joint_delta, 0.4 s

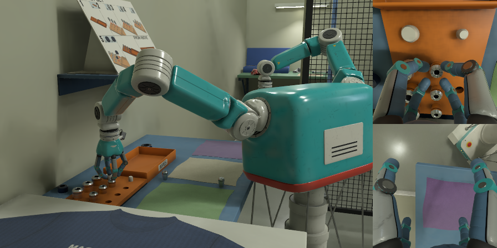R joints 131 62 -119 111 -58 65 146, 433 -213 142, 0 0 -100, 0 100 0, 126, tips 0 -73 123, 72 0 123, 0 72 123, -72 0 123. L joints 22 122 -43 109 -62 55 -96, 332 567 56, 9 -3 -100, -12 -99 2, 27, tips 0 21 122, 20 0 121, 0 -19 121, -20 0 121. Torso joints 315. Base. Camera -792 1021 488, 81 -54 -22, -56 -83 -1

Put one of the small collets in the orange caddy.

L526362628444387664602507t500503502i504500502m500495502r496500502 B500500500
